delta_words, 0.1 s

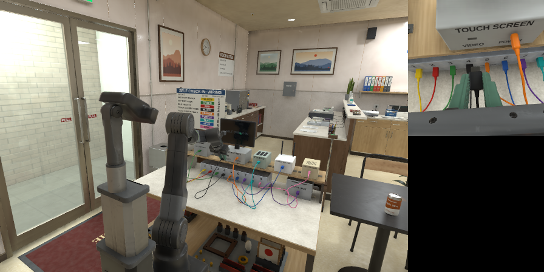R 129 472 1343, 32 78 54, 86 0 -51, 19. Base. Camera 656, 0 24 97, 100 -2 0

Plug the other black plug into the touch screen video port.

R right 11 away 18 ccw 1 close 19 B500500500
